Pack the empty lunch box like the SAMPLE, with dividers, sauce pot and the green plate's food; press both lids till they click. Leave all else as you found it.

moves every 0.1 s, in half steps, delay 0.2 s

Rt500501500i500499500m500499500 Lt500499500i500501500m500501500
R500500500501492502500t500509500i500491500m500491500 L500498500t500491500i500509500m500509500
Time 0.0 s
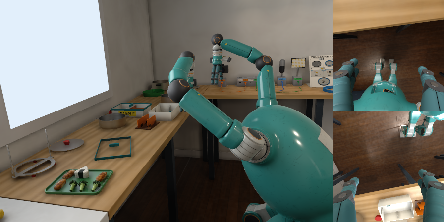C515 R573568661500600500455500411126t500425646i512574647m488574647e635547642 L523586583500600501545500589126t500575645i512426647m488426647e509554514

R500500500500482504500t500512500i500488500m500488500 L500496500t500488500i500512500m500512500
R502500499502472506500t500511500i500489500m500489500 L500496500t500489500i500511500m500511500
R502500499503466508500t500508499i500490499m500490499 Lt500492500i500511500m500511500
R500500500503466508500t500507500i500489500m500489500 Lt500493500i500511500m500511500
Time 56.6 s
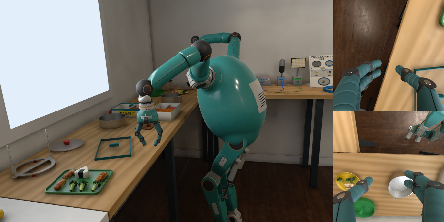C515 R550569799491600502480500402070t500456646i512543647m488543647e628512783 L474609524500600500400500506031t500525646i512476647m488476646e536519551

B500505498
L501498502 B499506498
B499506498
B499507498
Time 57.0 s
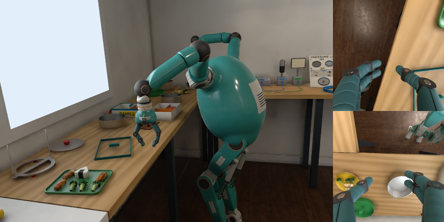C515 R549568798491600502479500402070t500456646i512543647m488543647e627512782 L472609522500600500400500507031t500525646i512476647m488476646e534519550

B499508498
B499509498
B500509497
B500509497
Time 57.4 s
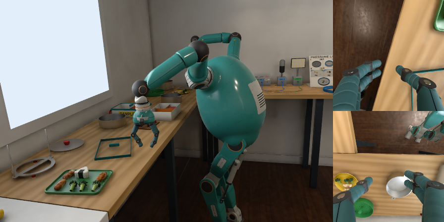C515 R549568795491600502479500402070t500456646i512543647m488543647e627512779 L470609520500600500400500507031t500525646i512476647m488476646e532519548

B499509497
B499510497
B499510497
B499510497
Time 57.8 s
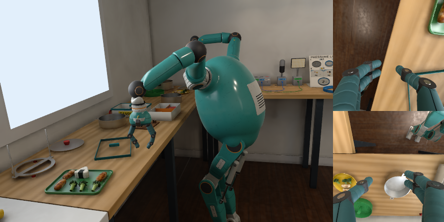C515 R548569792491600502478500402070t500456646i512543647m488543647e626512775 L467609518500600500400500508031t500525646i512476647m488476646e530519545

B499511497
B499511497
B499510497
B499510497
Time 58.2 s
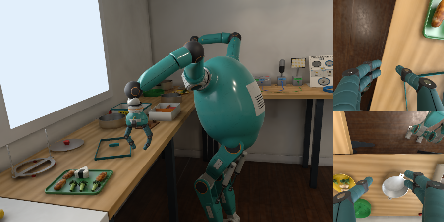C515 R547569788491600502477500403070t500456646i512543647m488543647e625512770 L463609514500600500400500509031t500525646i512476647m488476646e526519541

B499510497
B499510497
B499510497
B499509497
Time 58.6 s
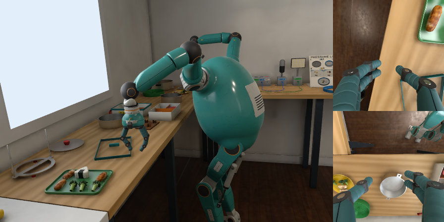C515 R546568784491600502476500403070t500456646i512543647m488543647e624512766 L460609511500600500401500510031t500525646i512476647m488476646e523519537

B499509498
B499508498
B499507498
B500506498
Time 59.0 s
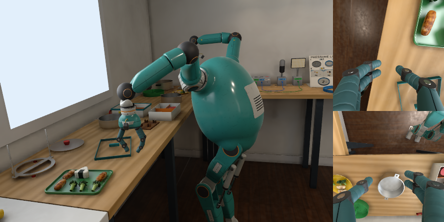C515 R545568780491600502475500403070t500456646i512543647m488543647e623512762 L457609509500600500401500511031t500525646i512476647m488476646e520519534

B500506498
B500505498
B499504499
B499503499
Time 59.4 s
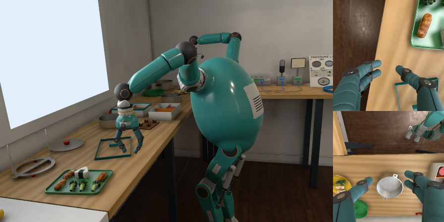C515 R545569778491600502475500403070t500456646i512543647m488543647e622512759 L455609507500600500401500511031t500525646i512476647m488476646e518519532

B500503499
hold
hold
hold
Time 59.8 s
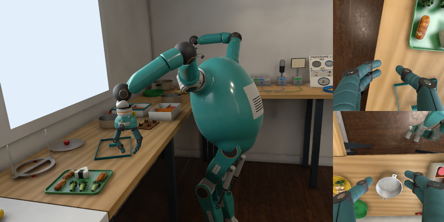C515 R545568777491600502474500403070t500456646i512543647m488543647e622512757 L454609506500600500401500512031t500525646i512476647m488476646e517519531

hold
hold
hold
hold
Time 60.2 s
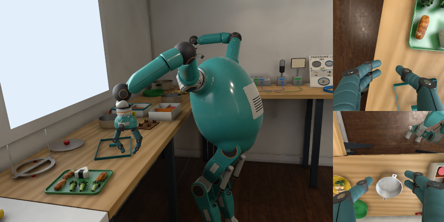C515 R544568777491600502474500403070t500456646i512543647m488543647e622512757 L454609506500600500401500512031t500525646i512476647m488476646e517519531

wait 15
B498504497
B493510491
B489518484
B485524479
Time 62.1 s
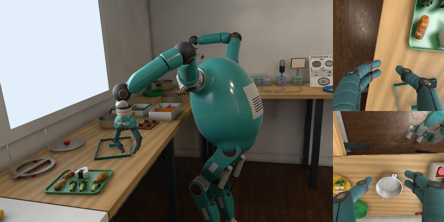C515 R545569777491600502474500403070t500456646i512543647m488543647e622512756 L453609506500600500401500512031t500525646i512476647m488476646e516519530

B482529475
B480532472
B480533471
B480533472
